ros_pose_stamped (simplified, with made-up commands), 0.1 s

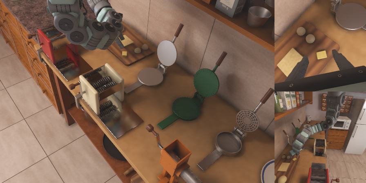R 498 167 116, 36 -28 -89, -62 -79 0, 72. Base. Camera -256 -839 1065, 45 50 -74, 78 -63 5
pose: {position: {x: 0.4979, y: 0.1665, z: 0.1159}, orientation: {x: 0.918, y: -0.318, z: 0.224, w: 0.077}}
gripper: {position: 0.0715}
base: {forward: 0.0000, left: 0.0000, turn_left: 0.000}

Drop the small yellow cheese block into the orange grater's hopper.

pose: {position: {x: 0.4994, y: 0.1655, z: 0.1118}, orientation: {x: 0.918, y: -0.317, z: 0.223, w: 0.077}}
